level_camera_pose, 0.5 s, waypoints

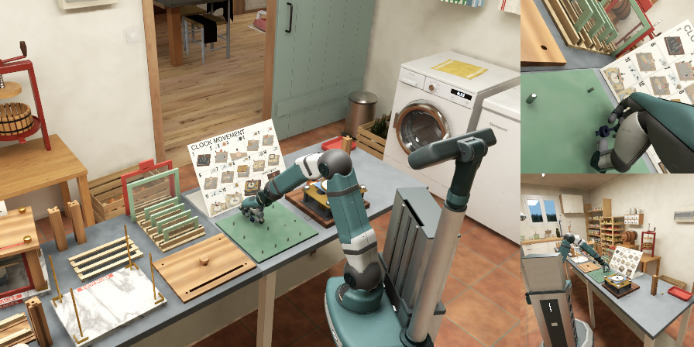R 10 1175 1539, 12 98 16, -78 0 62, 20, tips 17 23 106, 17 71 108, 6 44 74. Base. Camera 1186, 2 53 85, 100 -3 0
R502794635512598516422500562020t500500500i500500500m500500500 B500500500

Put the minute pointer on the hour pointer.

R502795635512598515422499562012t501505500i501495500
